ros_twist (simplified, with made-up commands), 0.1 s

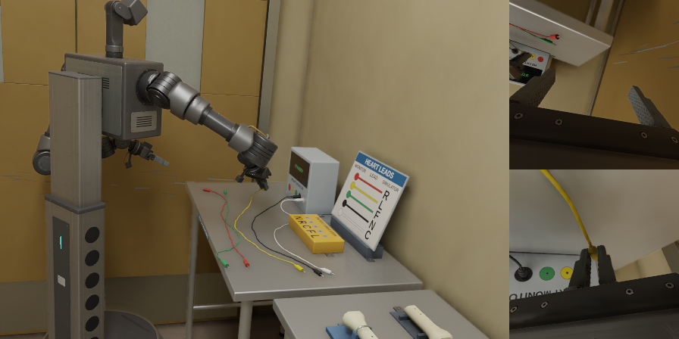R 561 -363 64, 61 -3 -79, 5 100 0, 12. L 370 69 109, 76 -44 -48, 45 89 -9, 110. Base. Camera -1125 -1531 688, 78 57 -26, 60 -79 9

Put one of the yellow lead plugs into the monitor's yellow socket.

right_twist: {linear: {x: 0.042, y: -0.050, z: -0.002}, angular: {x: 0.03, y: 0.00, z: -0.76}}
right_gripper: {position: 0.000}
left_twist: {linear: {x: 0.000, y: 0.000, z: 0.000}, angular: {x: 0.00, y: 0.00, z: 0.00}}
left_gripper: {position: 0.110}
cmd_vel: {linear: {x: 0.000, y: 0.000}, angular: {z: 0.00}}
